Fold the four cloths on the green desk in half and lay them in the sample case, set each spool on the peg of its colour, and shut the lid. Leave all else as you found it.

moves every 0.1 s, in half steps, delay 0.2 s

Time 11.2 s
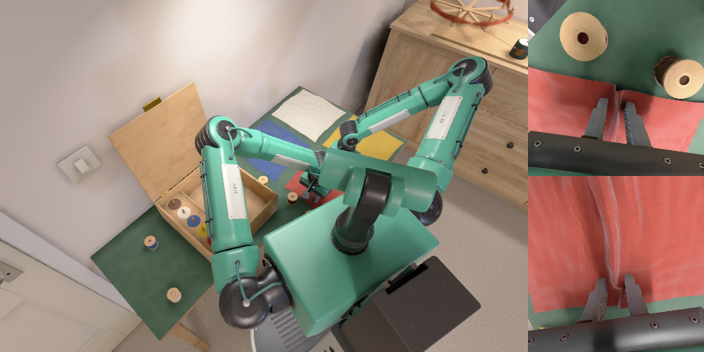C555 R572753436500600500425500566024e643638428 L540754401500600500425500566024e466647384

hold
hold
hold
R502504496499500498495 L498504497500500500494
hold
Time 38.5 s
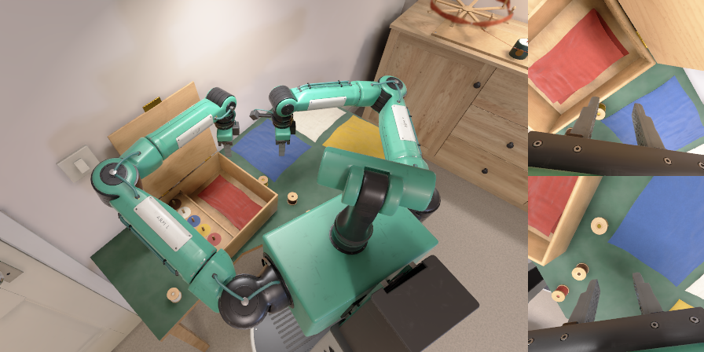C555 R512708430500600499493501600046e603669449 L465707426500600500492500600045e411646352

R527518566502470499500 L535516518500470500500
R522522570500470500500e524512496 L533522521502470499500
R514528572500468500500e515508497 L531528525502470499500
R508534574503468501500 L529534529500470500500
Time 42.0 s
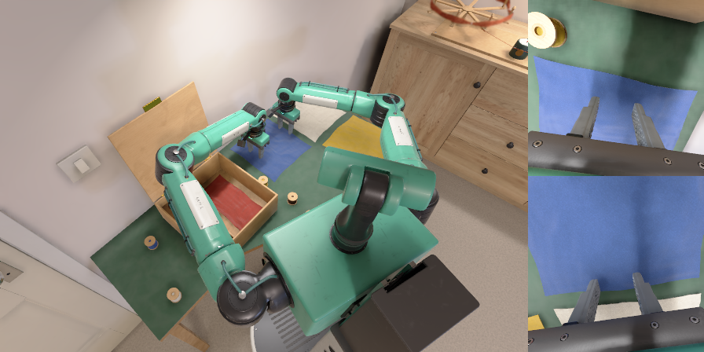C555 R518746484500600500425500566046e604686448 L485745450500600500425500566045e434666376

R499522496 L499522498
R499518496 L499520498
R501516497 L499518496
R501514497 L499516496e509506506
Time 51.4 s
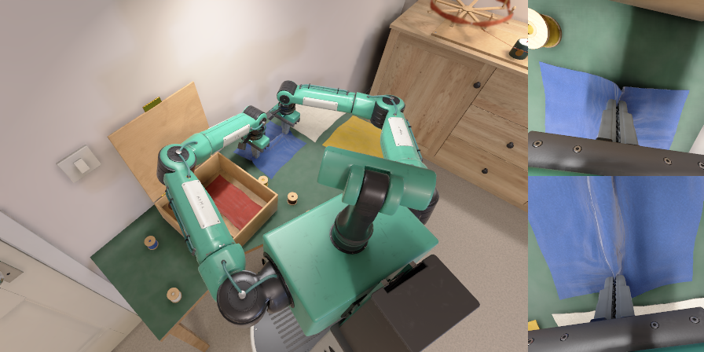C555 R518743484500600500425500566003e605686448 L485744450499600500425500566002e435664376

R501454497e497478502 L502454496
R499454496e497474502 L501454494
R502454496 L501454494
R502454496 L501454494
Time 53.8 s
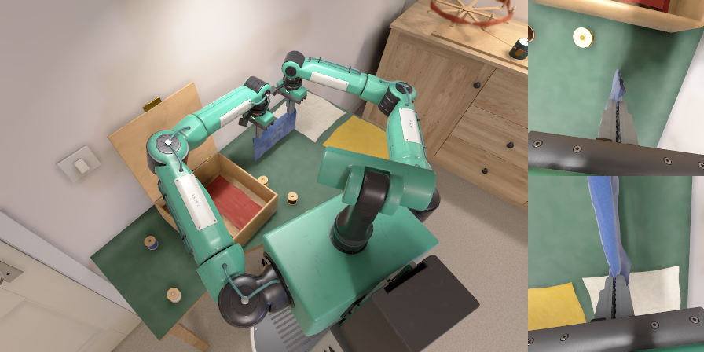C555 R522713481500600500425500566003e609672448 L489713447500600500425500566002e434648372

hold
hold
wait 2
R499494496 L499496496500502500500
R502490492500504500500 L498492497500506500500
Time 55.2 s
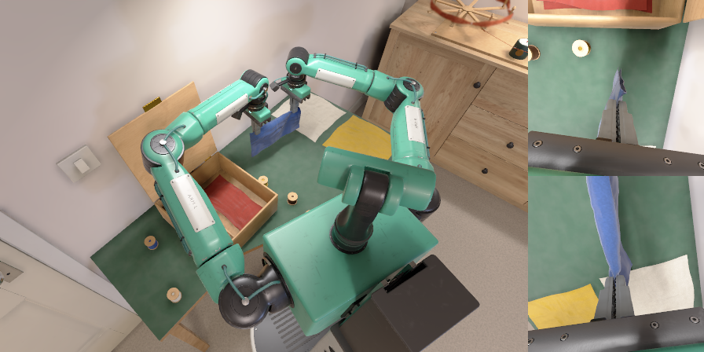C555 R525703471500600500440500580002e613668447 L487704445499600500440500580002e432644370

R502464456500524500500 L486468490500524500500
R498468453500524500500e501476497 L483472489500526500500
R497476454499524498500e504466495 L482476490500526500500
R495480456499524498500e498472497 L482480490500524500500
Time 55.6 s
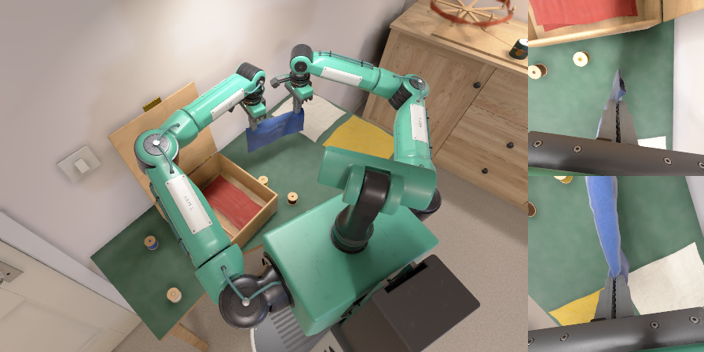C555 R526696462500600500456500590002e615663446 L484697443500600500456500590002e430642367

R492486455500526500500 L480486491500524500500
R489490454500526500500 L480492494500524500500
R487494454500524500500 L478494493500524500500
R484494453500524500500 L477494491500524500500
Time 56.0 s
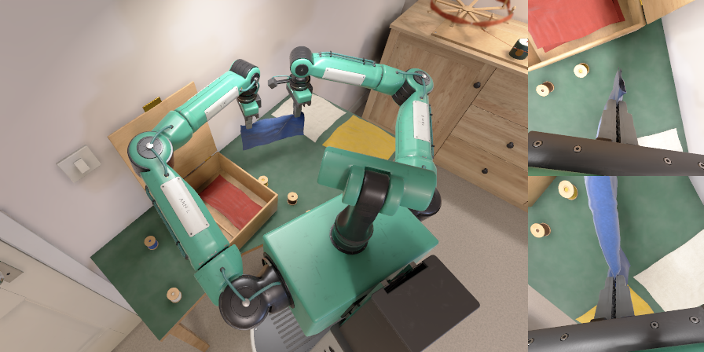C555 R524693451500600500476500597002e615659446 L479694441500600500476500597002e427642365

R483492452500524500500 L479496490500524500500
R482492450500524500500 L479496490500524500500
R479494449500524500500 L478496488500524500500
R476494449500524500500 L477496486500526500500
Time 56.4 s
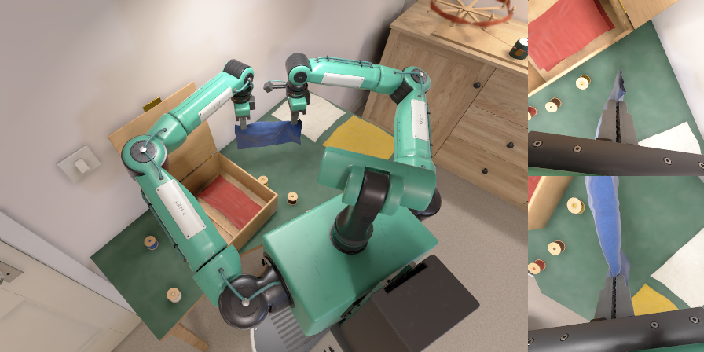C555 R521692442500600500492500600002e612657446 L475693440499600500492500600002e424643363

R473494448500524500500e471484503 L477494486500526500500
R472494446500526500500e468482502 L477494486500524500500
R469494446500526500500e463486502 L477496484500524500500
R469496446498524501500e460486500 L477498484500524500500
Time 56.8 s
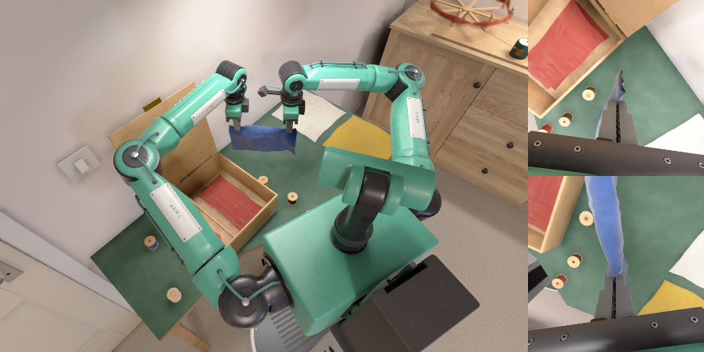C555 R515691431500600501511499599002e606654446 L470693438500600500511500599002e420644360

R467496445498524501500 L476498482500524500500e483502485
R467496445500524500500 L478496481500524500500
R464494442500524500500 L477496479500524500500
R463496443500524500500 L477498479500524500500
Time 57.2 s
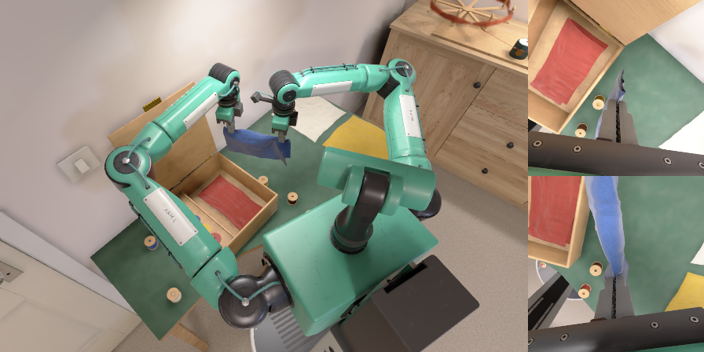C555 R508690419500600500530500595002e596650446 L465692434500600500530500595002e415644356

R459496445500524500500 L477498479500524500500
R458496444500526500500 L476496478500524500500
R459496445500524500500 L477496476500524500500
R461498447500522500500 L480498477500522500500
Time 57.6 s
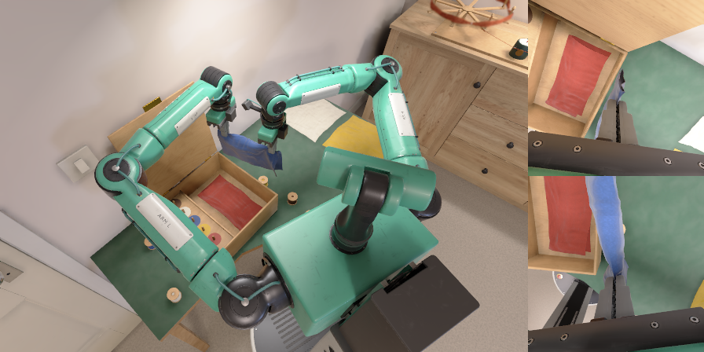C555 R498690406500600500550500587002e584646445 L459692429500600500549500587002e411645352

R464498452500520500500 L481498479500520500500
R465498458498518501500 L482498480500518500500
R471498466498514501500e462486486 L486498483500514500500
R479498471500512500500 L491498487500512500500
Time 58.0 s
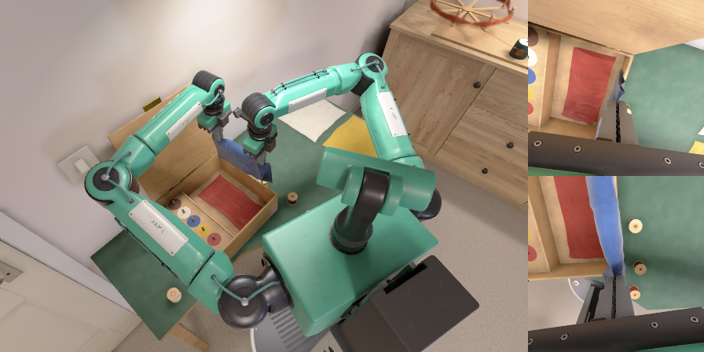C555 R491690397500600500561500579002e572642442 L455692425500600500560500580002e406647347

R487498480501508502500 L495498489500510500500
R492498488501506502500 L498498494
R497498495 L501498497500502500500
R501498497
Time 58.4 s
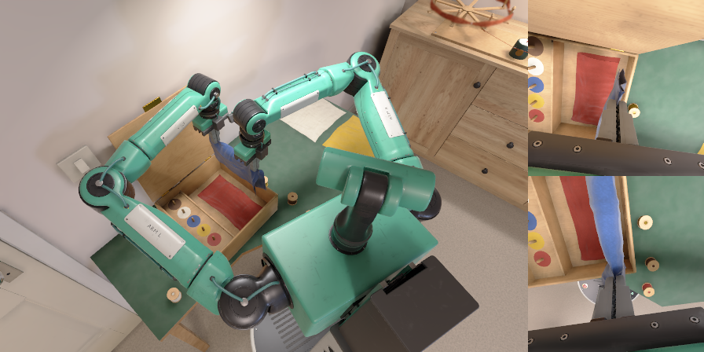C555 R487690392500600500566500575002e567640439 L453692423500600500566499575002e405647345

hold
L502498499
hold
hold
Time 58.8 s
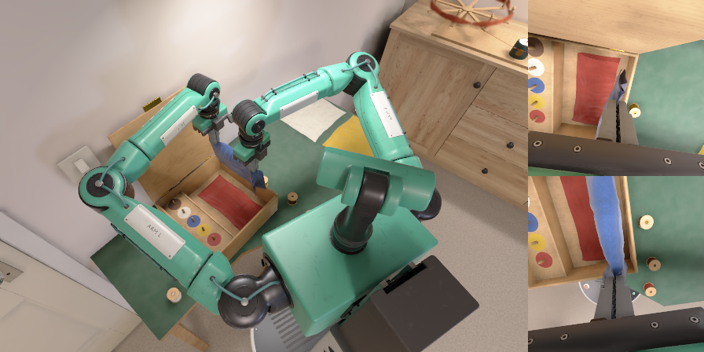C555 R487690392500600500566500575002e567640439 L453692423500600500566499575002e404647345

hold
R504500499 L504500499
hold
hold
R502498499
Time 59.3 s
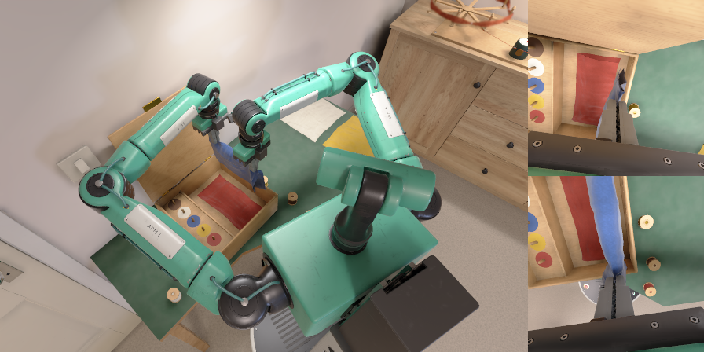C555 R487690392500600500566500575002e567640439 L454692423500600500566499575002e405648345

hold
hold
hold
hold
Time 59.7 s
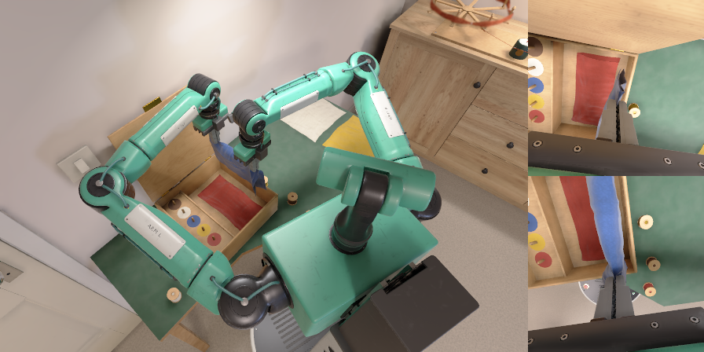C555 R487690392500600500566500575002e567640439 L454692423500600500566499575002e405648345

hold
R502504499 L502502499
R504510499 L503508501
R504520499 L503518501
R507530500 L503526501
R508538502 L503534501
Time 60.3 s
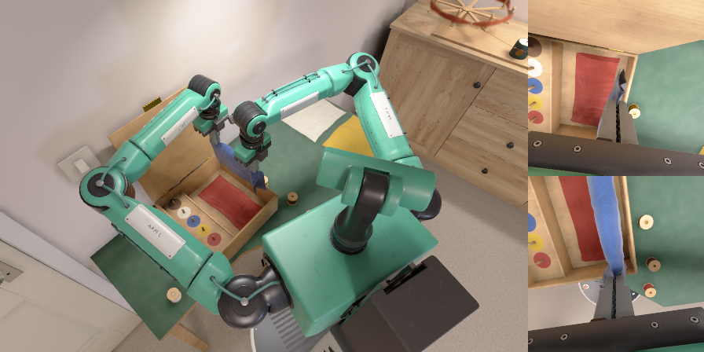C555 R487692392500600500566500575002e567641440 L454695423500600500566499575002e405649345

R508540502 L504540502e500516507
R509542503 L504542502e502512506
R510544505 L507542503e500520507
R513544508502500499500 L508542505502500499500
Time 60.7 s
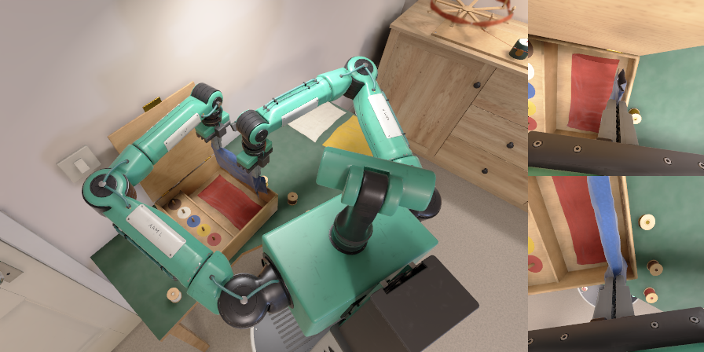C555 R489702393500600500566500575002e568646442 L454704424500600500566500575002e404652346

R514542510502500496500 L509544506503500498500
R515540512504500495500 L509544506505500497500
R512538511 L509540506505500497500
R510532508503500498500 L507534503503500498500
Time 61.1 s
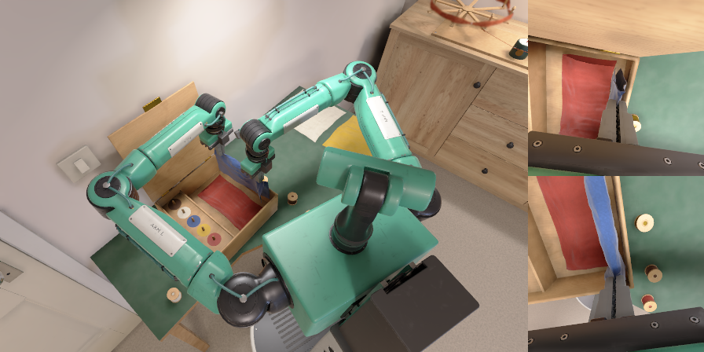C555 R491711396502600502566497575002e569651443 L456714426502600502566497575002e404657347

R507524503503500498500 L503526501503500498500
R497516492503502498500 L496518493503500498500
R489512483503502498500 L488512486503500498500
R482510476503500498500 L485508481503502498500
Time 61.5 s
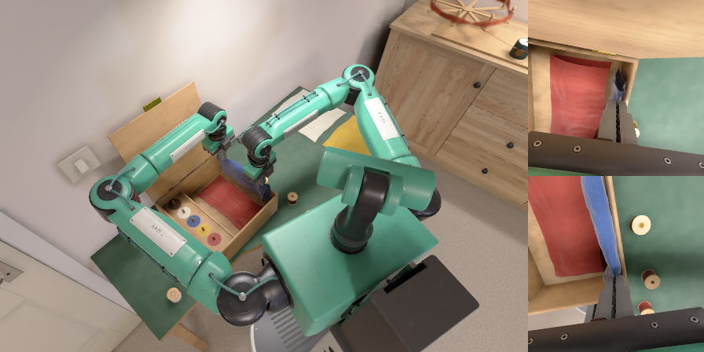C555 R492718397504600504566494575002e568654444 L456720426504600505566494575002e402661347

R478510474503500498500e461496487 L481508479503502498500
R479510475 L481510479503500498500
R482512476502500499500 L484512479
R485516477502500499500 L487514480502500499500
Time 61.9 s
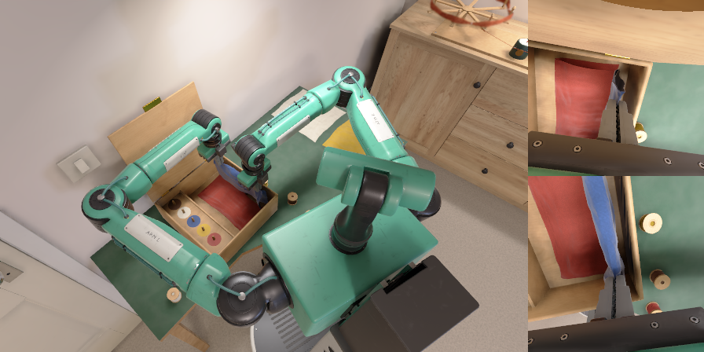C555 R487720391505600506566492575002e560653441 L452723422506600507566491575002e398663341

R486516478502500499500 L486516483
R485514481 L487514484
R489514483 L488510486502500499500
R494510487502500499500 L493506490
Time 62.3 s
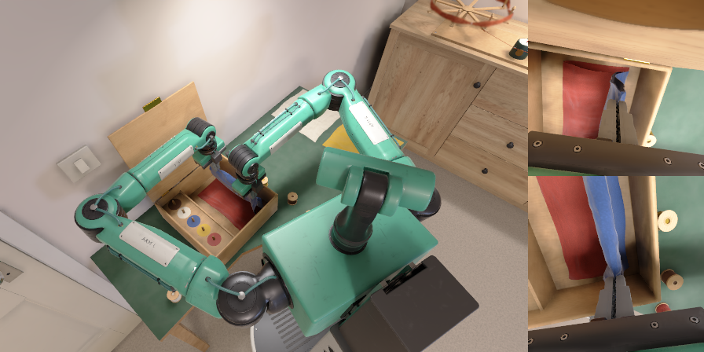C555 R483724387506600508566490574002e553655439 L449726418506599508566490575002e395666336

R497504492 L498504494
R501500497 L501502497
hold
hold
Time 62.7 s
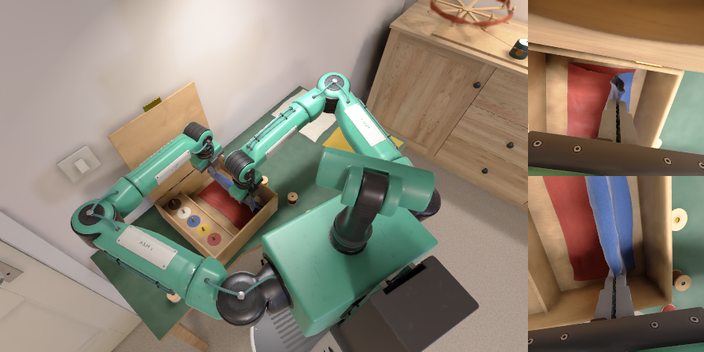C555 R482726385507599508566489574002e550656438 L447728416507599508566489575002e394667334

hold
R503494498 L503492501
R504488499498500501500 L506486501
R507480503 L507480503498500501500
R509474506 L508476505
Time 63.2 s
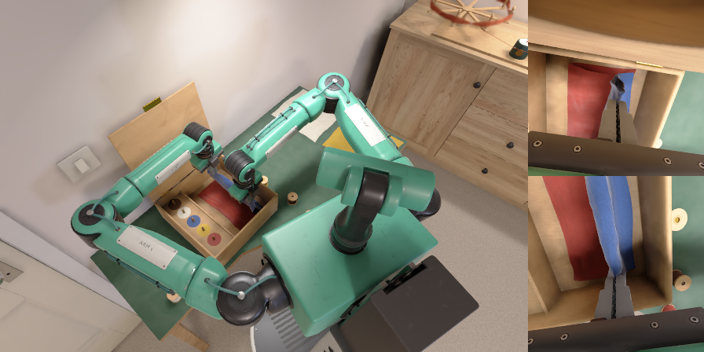C555 R482725385507599508566489574002e551655438 L447727416507599508566489575002e394666334

R513470508498500501500 L510474508e510484515
R513470508 L511472510499500503500e511482517
R514472510498500501500 L512472511e513486520
R516472513498500501500 L513474513497500502500e514488522
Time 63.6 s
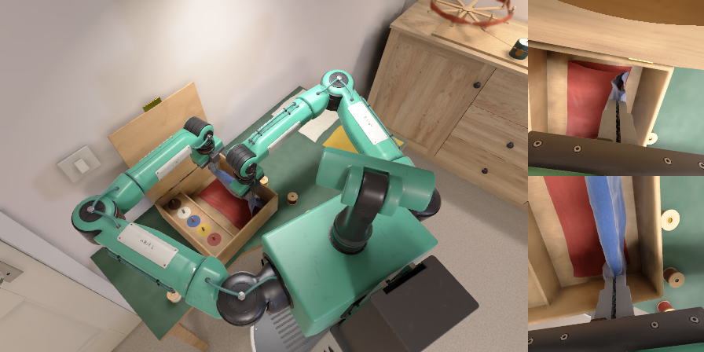C555 R484719387506600507566491575002e554653439 L449721418506600507566491575002e396663337

R517472515497500502500 L514474515497500502500e516488525
R518474517 L517474515e518484524
R521480517498502501500 L517480515499500503500e518488524
R521486517498500504500 L518486517498500504500
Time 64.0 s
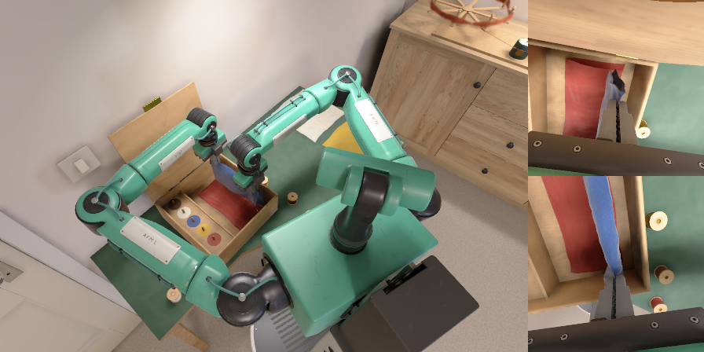C555 R487714390505600505566493575002e561651441 L452717421505600505566493575002e399659341

R520492520498500504500 L519492518498500504500
R522498519497500502500 L519496518496500505500
R521502517495500503500 L518498517
R519504518495500503500 L518498517498500504500
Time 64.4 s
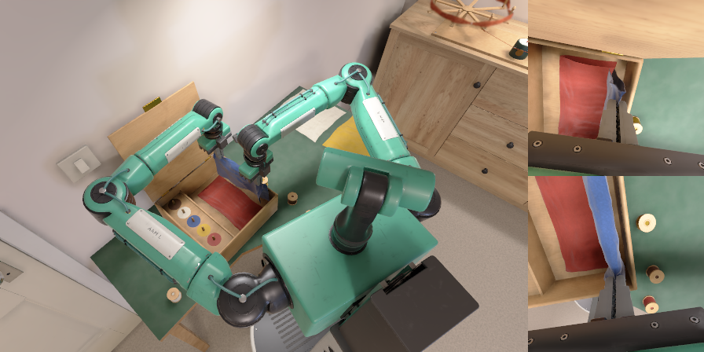C555 R491711395502600503566496575002e569651443 L455714425503600503566496575002e403657347

R516504513 L515500512498500504500
R513502508498500501500 L510498508
L504498502
R502500499
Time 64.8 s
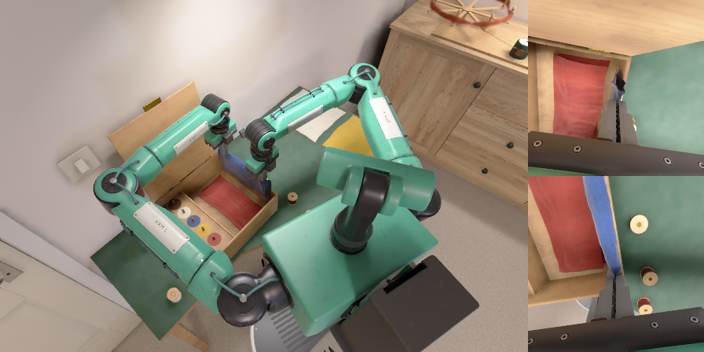C555 R495712399500600500566500575002e575654445 L459714429500600501566499575002e407657352

hold
hold
hold
R502502499 L502502499
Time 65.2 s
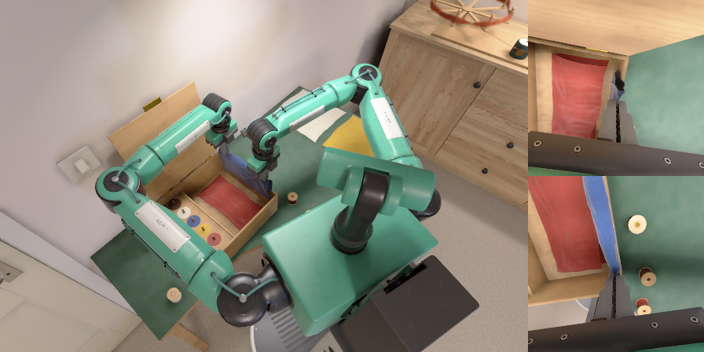C555 R495713399500600500566500575002e575654445 L459714429500600501566499575002e407657352

R501508497502502499500 L502508499
R499514496503502498500e493500500 L501516497502500499500
R498518494503500498500e486500497 L499520496502500496500
R495518492503500498500 L497520495
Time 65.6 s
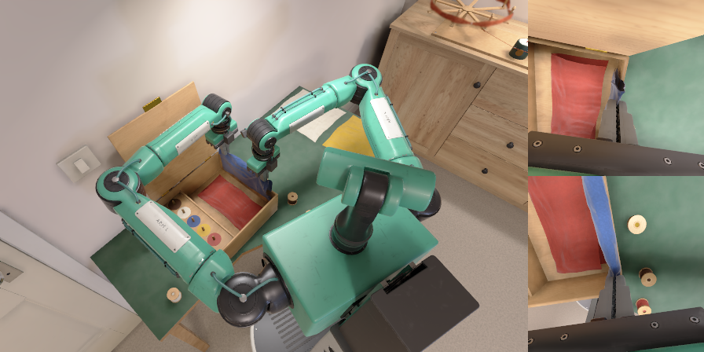C555 R494714399501600501567499575002e574654445 L459716429500600501566499575002e407658352

R493516490502500496500 L496516493503502498500
R491510487502500496500 L492512488505502497500
R488506482503500498500 L487508484
R484506479503500498500 L485508481503500498500
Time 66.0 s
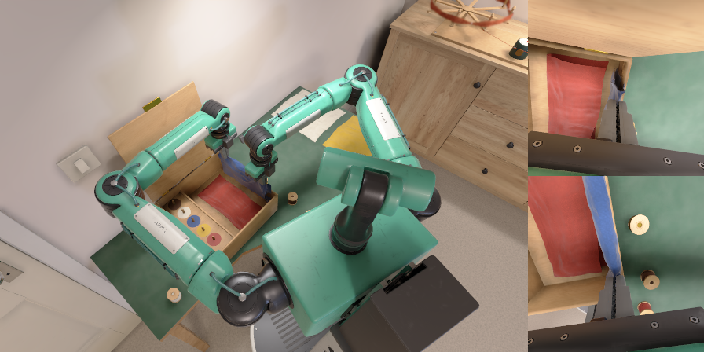C555 R493718397503600503566496575002e569654444 L458720428503600503566496575002e404661349

R483506478503500498500 L482508480
R484506479 L482508480503500498500
R485506481502500499500 L485506481
R487508480502500499500 L487506480502500499500
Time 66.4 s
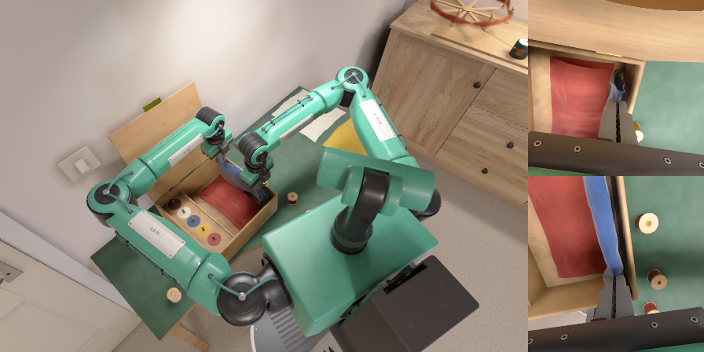C555 R489720393505600506566493575002e562654442 L454723423505600506566492575002e400663343

R488508482503500498500 L485508481503500498500
R488508482 L486508483
R489506483502500499500 L487506484502500499500
R492504488 L492504488
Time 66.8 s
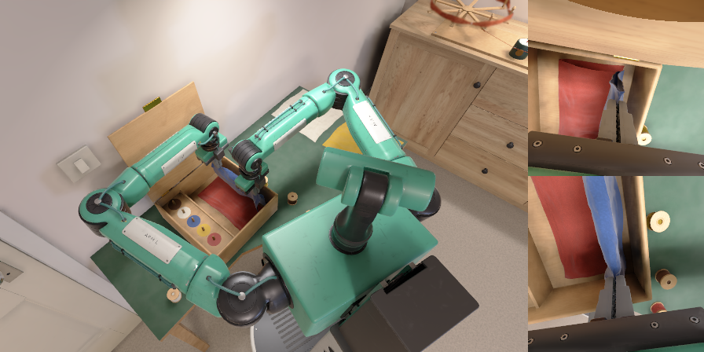C555 R486722389506600507566490575002e556655440 L451725420506600507566490575002e396665338

R497502492 L496502493
hold
L502498499
R502498499
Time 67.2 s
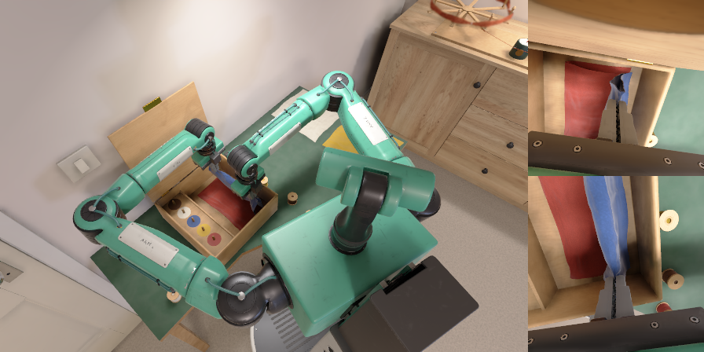C555 R484723387507599508566490575002e553655439 L449726418507599508566490574002e395665336

L502498499502500499500
hold
hold
L503496501
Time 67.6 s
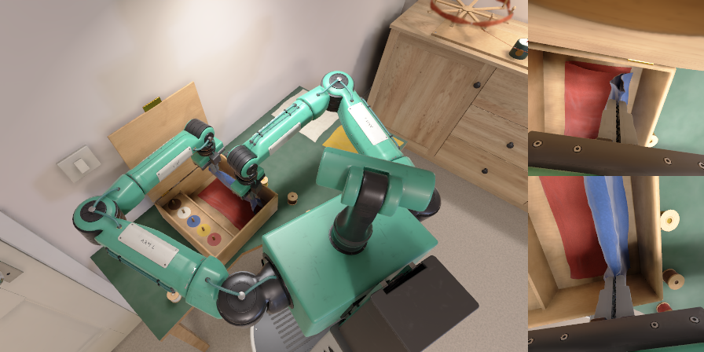C555 R484723387507599508566490575002e553655439 L449726417507599508566489574002e395665335

R506496501 L504494502
R509494506 L506492506
R514490510 L511490510
R519488514 L515488512
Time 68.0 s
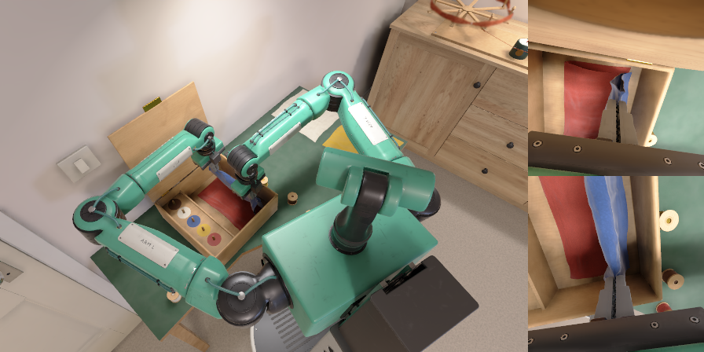C555 R484722388507599508566490575002e554655439 L449725418507599508566489574002e395665336

R521488517 L516488513
R520492520 L516488513
R524496522 L517492515
R525498524e533494510 L518494517
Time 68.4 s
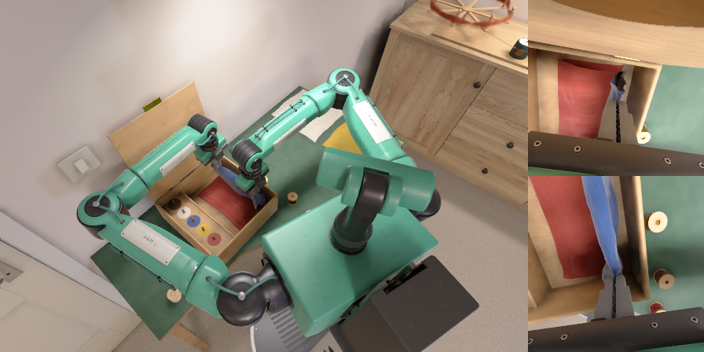C555 R488720392506600508566490575002e559654441 L452723421507599508566489574002e397664340

R524498522e529494507 L517494515
R521496517 L512494511
R514500510 L506498506
R505502504 L504500502
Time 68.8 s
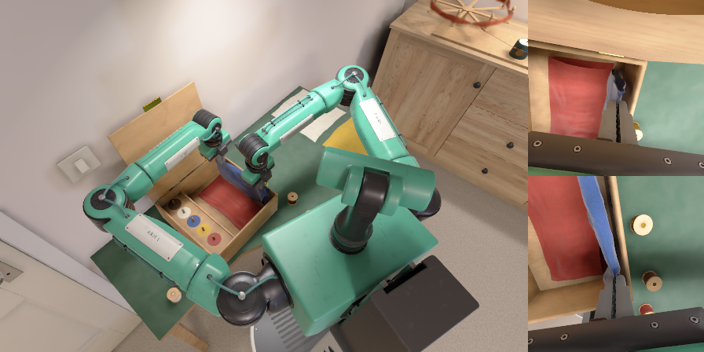C555 R493720397506600508566490575002e566653443 L455722425507599508566489574002e400664343

R502506499
R501510497 L502502499
R502510496
R502506496 L502502499
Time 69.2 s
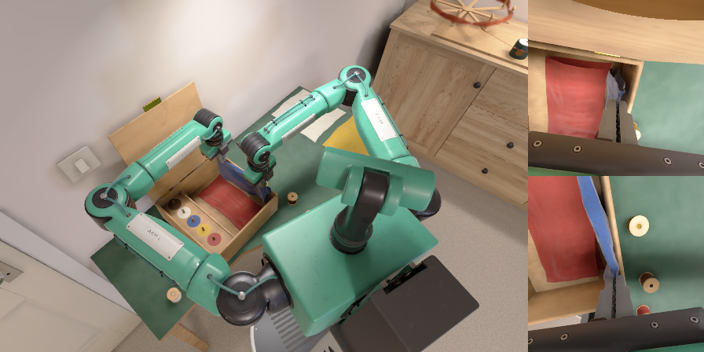C555 R493722397507599508566490575002e567654444 L455723425507599508566489574002e400664344

hold
R502500499
hold
hold
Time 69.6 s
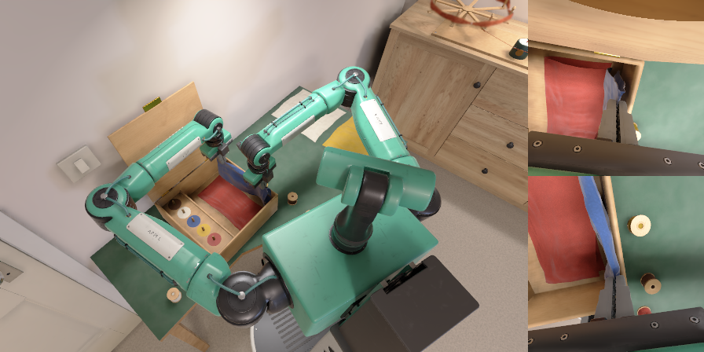C555 R493723397506599508566490575002e566655444 L455723425507599508566489574002e400664344

hold
R501500497
R501504497 L499500498
R499508496 L498502497
R497508492 L498502494
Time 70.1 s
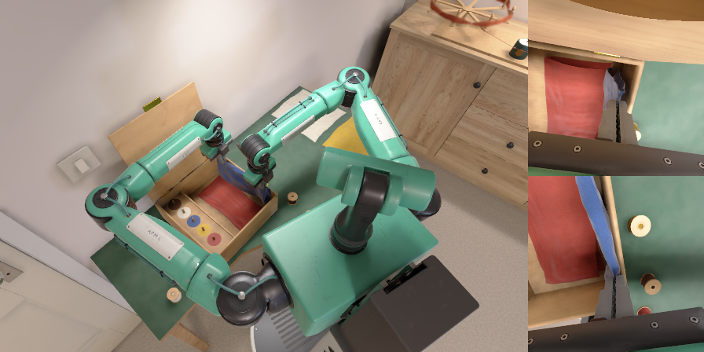C555 R493723397507599508566490575002e566655444 L455723425507599508566489574002e400664344

R494508487 L496502493
R490508485 L493504490
R485508481 L490506488e495500492
R483506478 L487506484e491500487
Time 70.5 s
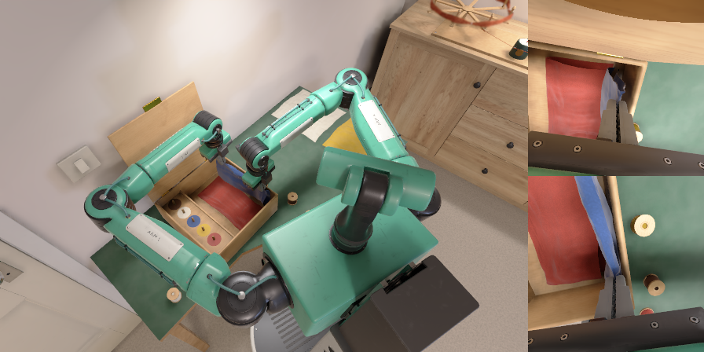C555 R491725396507599508566490575002e563657443 L454724424507599508566489574002e399665342

R482506476502500499500 L486506483e491504487
R482506476 L486508483
R482506476 L485508481
R482508476 L485510481502500499500
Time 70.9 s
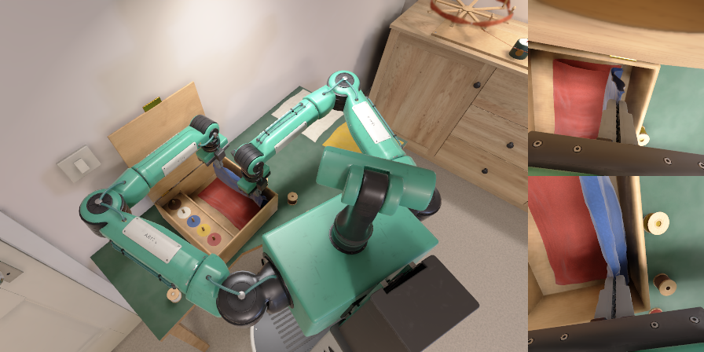C555 R487727391507599508566489575002e556657441 L451726421507599508566489574002e397665338

R481510474502500499500 L484512479
R482508476 L484512479
R487506480 L486510483
R493504486 L493506490
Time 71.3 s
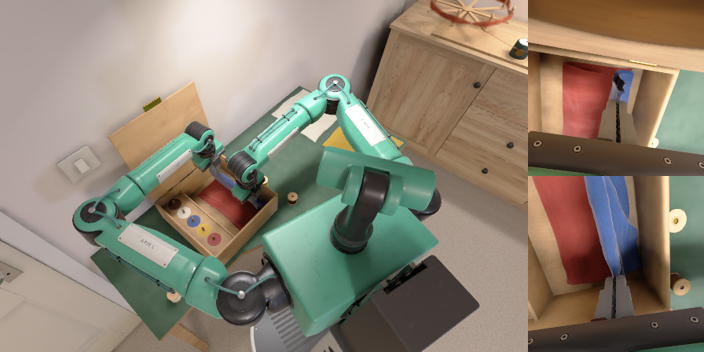C555 R482729386508599509565488575002e549659438 L448729416508599509566488574002e394667333

R498502494 L498500497
hold
L502498499
hold
